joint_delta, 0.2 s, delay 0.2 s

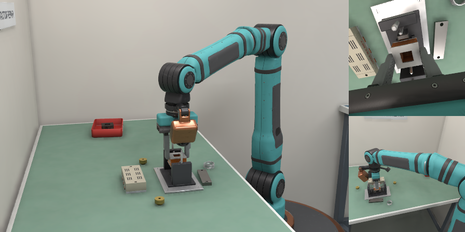R joints -43 -1 103 0 78 -51, 487 400 940, 0 0 -100, -100 -8 0, 47. Camera 649 1530 1359, -13 -96 -26, -99 14 0

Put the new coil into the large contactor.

R500501511500488500492
